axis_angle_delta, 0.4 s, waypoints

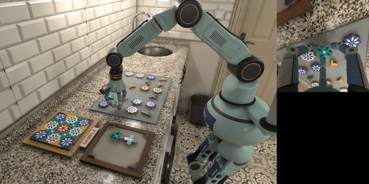R 580 5 52, -1 0 -100, 37 -93 -1, 48, tips 0 -32 146, 28 16 146, -28 16 146. Base. Camera 485 795 596, -1 -86 -51, -100 0 3

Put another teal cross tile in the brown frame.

position: 0.3 15.4 1.5; rotation: -0.02 0.00 -1.00 20.7; gripper: 3.3; thumb: 0.0 0.8 -0.3; index: -1.1 -0.6 -0.3; middle: 0.9 -0.6 -0.3
base: 0.0 0.0 0.0
